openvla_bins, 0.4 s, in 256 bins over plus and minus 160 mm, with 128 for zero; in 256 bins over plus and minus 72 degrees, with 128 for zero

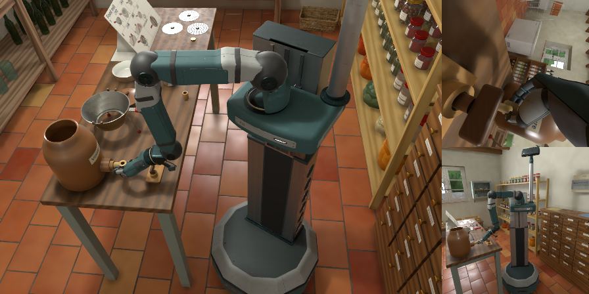R -371 75 1446, -61 -6 79, -67 56 -48, 22, tips 14 28 124, 20 63 125, 4 66 125. Base. Camera 1186, -5 -66 -75

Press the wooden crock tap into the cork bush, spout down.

111 127 128 128 128 128 20 128 128 128 128 128 128 128 128 128 128 128 128
